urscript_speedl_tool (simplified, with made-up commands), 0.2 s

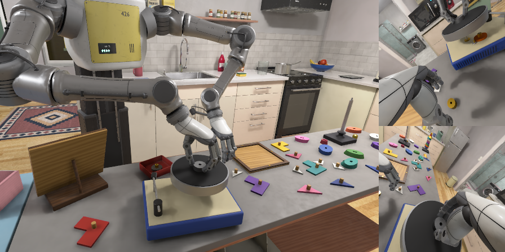R 42 341 567, -1 100 1, 98 1 -20, 29, tips 15 28 134, 26 72 135, 8 75 135, -11 69 131. L 133 442 810, 0 100 0, -49 0 87, 77, tips 11 -5 134, 24 -100 136, 6 -95 136, -11 -97 131. Camera 504, 1 37 93, 100 -3 0

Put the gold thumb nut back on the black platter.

right: speedl(in_tool([0.000, 0.004, 0.026, 0.00, 0.00, 0.00]), a=5)
right: rq_move(222)
right: set_thumb([0.000, 0.000, 0.000])
right: set_index([0.000, 0.000, 0.000])
right: set_middle([0.000, 0.000, 0.000])
right: set_ring([0.000, 0.000, 0.000])
left: speedl(in_tool([0.000, -0.004, 0.017, 0.00, 0.00, 0.00]), a=5)
left: rq_move(111)
left: set_thumb([0.005, -0.034, 0.003])
left: set_index([0.000, 0.036, 0.002])
left: set_middle([0.000, 0.034, 0.003])
left: set_ring([0.000, 0.034, 0.000])
